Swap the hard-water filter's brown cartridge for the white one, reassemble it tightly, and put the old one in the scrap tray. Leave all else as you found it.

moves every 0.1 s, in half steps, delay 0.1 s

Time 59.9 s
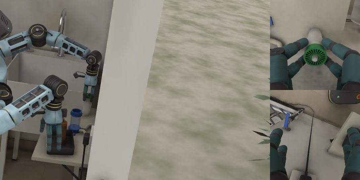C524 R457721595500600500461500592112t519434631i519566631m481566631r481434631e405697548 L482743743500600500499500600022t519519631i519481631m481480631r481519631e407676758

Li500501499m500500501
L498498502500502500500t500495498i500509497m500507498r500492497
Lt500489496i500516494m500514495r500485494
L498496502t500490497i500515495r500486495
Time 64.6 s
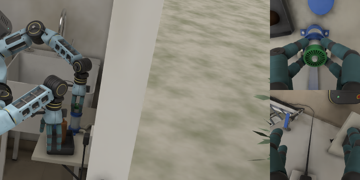C524 R457721595500600500461500592112t519434631i519566631m481566631r481434631e406697548 L472738699500600500497500600022t519519630i519480631m481480630r481520631e409666741

L492430500500504500500t499522500i500478500m500477500r500523500
L479416502t499516500i500484500m500484500r500517500
L444434507500504500500m500493500r500508500
L408470511
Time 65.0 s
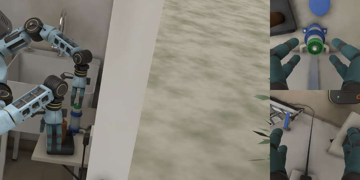C524 R457721595500600500461500592112t519434631i519566631m481566631r481434631e405697548 L469725699500600500499500600061t518538631i519462631m481461631r481539631e405661742

L393518514
L400558511
L429588509e483496525
L456602506
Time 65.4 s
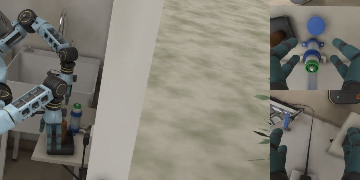C524 R457721595500600500461500592112t519434631i519566631m481566631r481434631e406697548 L452732701501600500499500600061t518539631i519461631m481461631r481539631e397657750

L479590502
L489566502
L494536501
hold
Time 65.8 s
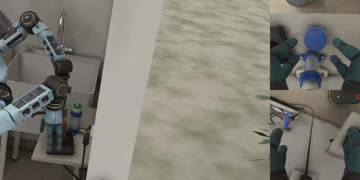C524 R457721595500600500461500592112t519434631i519566631m481566631r481434631e405697548 L450746702500600500499500600061t518539631i519461631m481461631r481539631e399659750

L496502501
hold
hold
L498516502t500499500i500501500m500501500r500499500
L500536502t500495500i500507500m500507500r500493500
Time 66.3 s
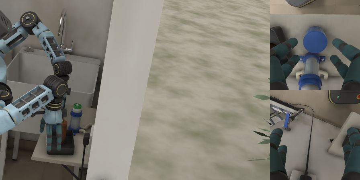C524 R457721595500600500461500592112t519434631i519566631m481566631r481434631e405697548 L449746702500600500499500600061t518539631i519461631m481461631r481539631e400659750

L498554502500502500500t500497500i500503500m500503500r500497500
L498560502t500494500i500508500m500508500r500492500
L498558502t500500501i500499500m500499500r500501500
L498548502t500501500i500499500m500499500r500501500
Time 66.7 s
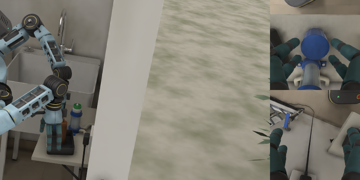C524 R457721595500600500461500592112t519434631i519566631m481566631r481434631e405697548 L450756702500600500500500600051t518534631i519467631m481467631r481534631e404663749

L498530502t500502500
hold
hold
hold
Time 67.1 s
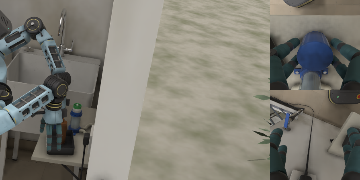C524 R457721595500600500461500592112t519434631i519566631m481566631r481434631e405697548 L450761702500600500500500600054t518535631i519465631m481465631r481535631e405664748

Lt500494500i500506500m500506500r500494500
Lt500488500i500512500m500512500r500488500
Lt500488500i500512500m500512500r500488500
Lt500498499i500504499m500504499r500496499
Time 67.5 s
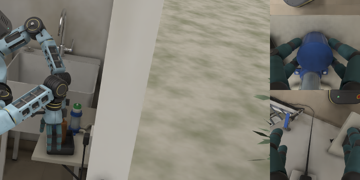C524 R457721595500600500461500592112t519434631i519566631m481566631r481434631e405697548 L450761702500600500500500600044t518530631i519469631m481470631r481530631e405664748

Lt500493498i500513497m500512497r500489497
Lt500487496i500522493m500521494r500480494
L498496502t500486496i500523493m500522493r500478493
L496480501r500479494
L496460499m500521494
L498430500500498500500
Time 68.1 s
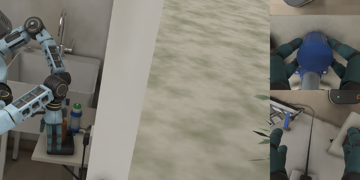C524 R457721595500600500461500592112t519434631i519566631m481566631r481434631e405697548 L450759702500600500500500600041t519529630i519471631m481471631r481528631e404663749

L498404500500494500500
L500386500500490500500
L500378500500486500500
L502376500500482500500
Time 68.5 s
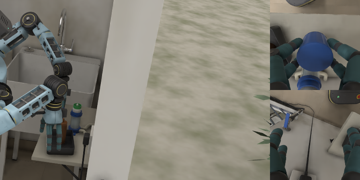C524 R457721595500600500461500592112t519434631i519566631m481566631r481434631e405697548 L450742702500600500496500600041t519529630i519471631m481471631r481528631e397657751

L508378500500480500500
L533398496500476500500
L562422494500470500500
L587460490500468500500
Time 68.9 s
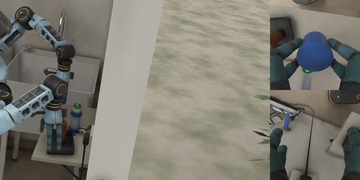C524 R457721595500600500461500592112t519434631i519566631m481566631r481434631e406697548 L453722701500600500483500599041t519529630i519471631m481471631r481528631e395654747

L596492488500470500500
L582508489500476500500
L558510493500482498500
L531506498
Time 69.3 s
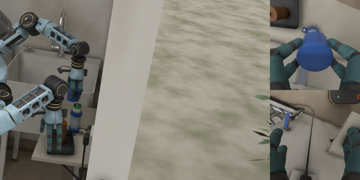C524 R457721595500600500461500592112t519434631i519566631m481566631r481434631e406697548 L469720699499600500466499594041t519529630i519471631m481471631r481528631e404659738

hold
hold
hold
hold
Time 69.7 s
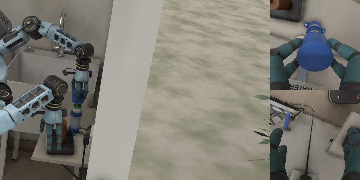C524 R457721595500600500461500592112t519434631i519566631m481566631r481434631e405697548 L472720699500600500464500593041t519529630i519471631m481471631r481528631e405660737

hold
L498514502
L500530502
L500546502498498500500
L498552502
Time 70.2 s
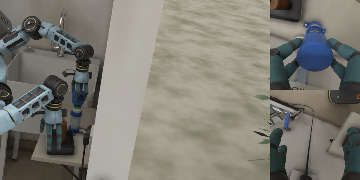C524 R457721595500600500461500592112t519434631i519566631m481566631r481434631e405697548 L472724699500600500464500593041t519529630i519471631m481471631r481528631e406661738

L496548501
L496538501
L498526502
L498518502
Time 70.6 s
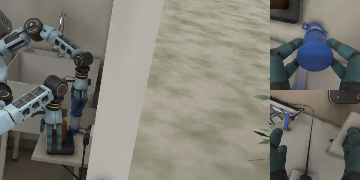C524 R457721595500600500461500592112t519434631i519566631m481566631r481434631e405697548 L472732699500600499463500593041t519529630i519471631m481471631r481528631e408663739

hold
L498504502
L498504502
hold
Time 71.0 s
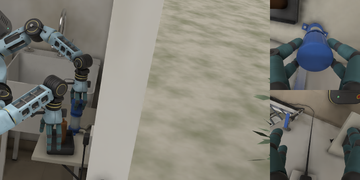C524 R457721595500600500461500592112t519434631i519566631m481566631r481434631e405697548 L472734699500600500463501593041t519529630i519471631m481472631r481528631e408663739

hold
L498502502500510500500
L498504502500524500500
L498504502500546500500
L498504502500570500500
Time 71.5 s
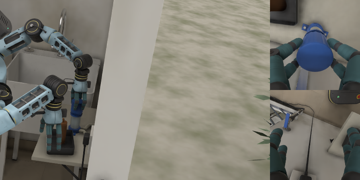C524 R457721595500600500461500592112t519434631i519566631m481566631r481434631e406697548 L472734699500600500471501596041t519529630i519471631m481472631r481528631e408664739

L498504502500600500500
L498504502500624500500
L498504502500638500500e511524516
L498504502500642500500
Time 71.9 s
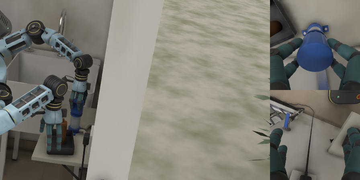C524 R457721595500600500461500592112t519434631i519566631m481566631r481434631e406697548 L472734699500600499532501595041t519529630i519471631m481472631r481528631e409667742

L498504502500644500500
L498504502500644500500
L498504502500644500500
L498504502500644500500
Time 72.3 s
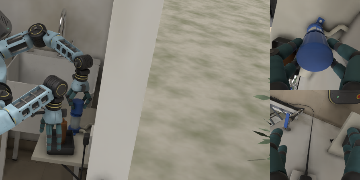C524 R457721595500600500461500592112t519434631i519566631m481566631r481434631e406697548 L472734699499600499597501526041t519529630i519471631m481472631r481528631e412672746

L498504502500644498500
L498504502500644498500e507518507
L498504502500644500500
L498504502500646500500
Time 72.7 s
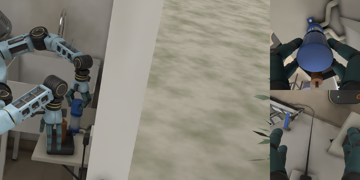C524 R457721595500600500461500592112t519434631i519566631m481566631r481434631e405697548 L472734699500600500588500452041t519529630i519471631m481472631r481528631e413675747

L500504502500646500500
L500504502500644500500t499488498i501522494m501521494r501479494
L500504502500644500500i501522494m501521494r501479494
L500504502500644500500i501522494m501521494r501479494
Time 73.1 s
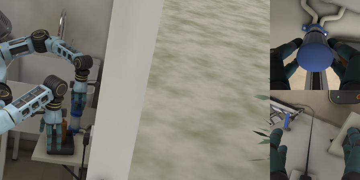C524 R457721595500600500461500592112t519434631i519566631m481566631r481434631e405697548 L472734699499600501508501400041t519529630i519471631m481471631r481528631e414680749

L500504502500644500500i501522494m501521494r501479494
L498504502500644500500i501522494m501521494r501479494e503514505
L498504502500644500500i501521494m501521494r501479494
L498504502500636500500i501521494m501521494r501479494
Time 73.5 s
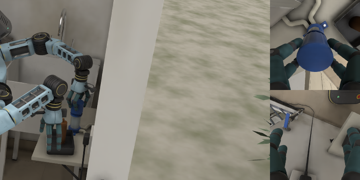C524 R457721595500600500461500592112t519434631i519566631m481566631r481434631e406697548 L472734699500600501436501423041t518529630i519471631m481472631r481528631e415683749

L498504502500596500500i501521494m501521494r501479494
L500504502500550500500i501522494m501521494r501479494
Li501522494m501521494r501479494
Lt500487497i501521494m501521494r501479494
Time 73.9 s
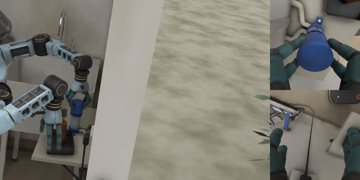C524 R457721595500600500461500592112t519434631i519566631m481566631r481434631e405697548 L472734699500600501406500466042t518529630i519471631m481472631r481529631e415684750

Li501521494m501521494r501479494
Lt500490498i501516496m501516496r501484496
L498502502500498500500t500497500i500506499m500505499r500495499
L498502502500496500500t500501500i500499500m500499500r500501500
L498502502500494500500t500503500i500497500m500497500r500503500
L498502502500488500500i500497500m500497500
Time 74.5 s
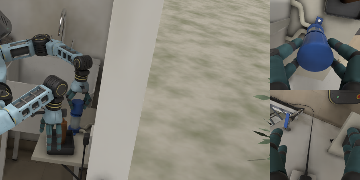C524 R457721595500600500461500592112t519434631i519566631m481566631r481434631e406697548 L472734699500600501406500465044t519531631i519470631m481470631r481530631e415684750

L498502502500478500500
L498500502500460500500t500501500r500501500
L498500500500428500500
L498498500500396498500
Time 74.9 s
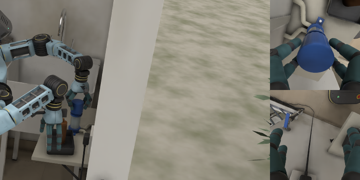C524 R457721595500600500461500592112t519434631i519566631m481566631r481434631e405697548 L472735699500600501411500454049t519533631i519468631m481468631r481532631e415684750

L498498502500376498500e495482495
L496498501500368498500t500499500
L496500501500366500500
L498498502498364500500
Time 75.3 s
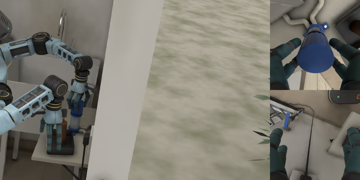C524 R457721595500600500461500592112t519434631i519566631m481566631r481434631e405697548 L472735699500600501461501408049t519533631i519468631m481468631r481533631e414682749

L498498502498364500500i500499500
L498498502500364500500t500501500m500499500
L496500501500366500500e496478489
L498500502500366500500
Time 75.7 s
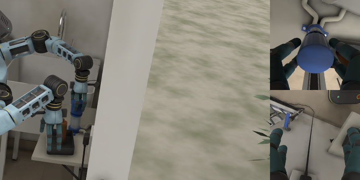C524 R457721595500600500461500592112t519434631i519566631m481566631r481434631e406697548 L472735699499600500551500414049t519533631i519467631m481467631r481533631e413678748

L498498502500366500500
L498498502500366500500r500501500
L498498502500366500500
L496498499500366500500
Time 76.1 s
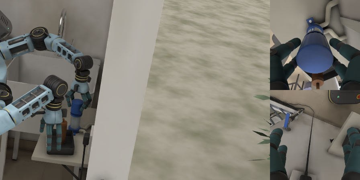C524 R457721595500600500461500592112t519434631i519566631m481566631r481434631e405697548 L472735699499600500595501469050t519533631i519467631m481467631r481533631e413675747

L496500499500366500500e493476484
L498500502500366500500
L498498502500364500500
L498498502500364500500
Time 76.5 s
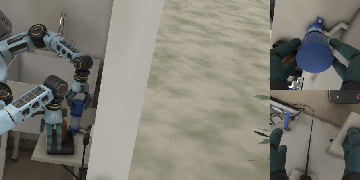C524 R457721595500600500461500592112t519434631i519566631m481566631r481434631e405697548 L472735699500600500587500549050t519533631i519467631m481467631r481533631e411671745

L498498502500366500500
L498500502500366500500
L498498502500366500500
L496498501500374500500e489474473
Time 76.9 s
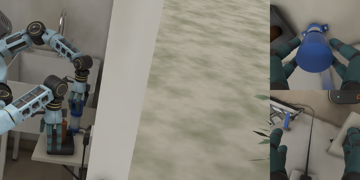C524 R457721595500600500461500592112t519434631i519566631m481566631r481434631e405697548 L472735699500600500522500597050t519533631i519467631m481467631r481533631e410667742

L496498501500412500500
L498498502500454500500
hold
hold
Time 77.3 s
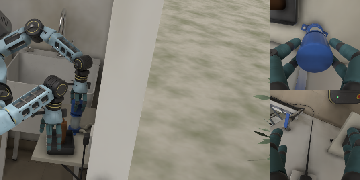C524 R457721595500600500461500592112t519434631i519566631m481566631r481434631e406697548 L472735699500600500463500593050t519533631i519467631m481467631r481533631e408664739

hold
L496500499500504500500t500494500i500506500m500506500r500494500
L496500501500506500500t500499500i500502500m500502500r500498500
L496500501500508500500t500494500i500510499m500509499r500490499
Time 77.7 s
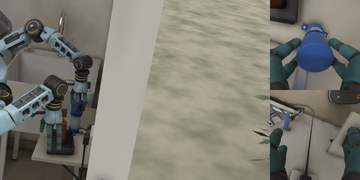C524 R457721595500600500461500592112t519434631i519566631m481566631r481434631e406697548 L472735699500600500464500593047t519531631i519468631m481469631r481532631e408664739

L498498502500512500500t500490498i500518496m500517496r500483496
L498498502500522500500t500485497i500524494m500522494r500478494
L498498502498538498500
L498498502498572498500
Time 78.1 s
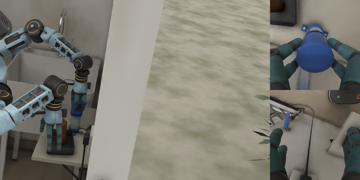C524 R457721595500600500461500592112t519434631i519566631m481566631r481434631e406697548 L472735699500600500473500596042t519529631i519471631m481472630r481529631e408664739

L498500502500604500500
L498500502500626500500
L498500502500632500500
L498498502500634500500
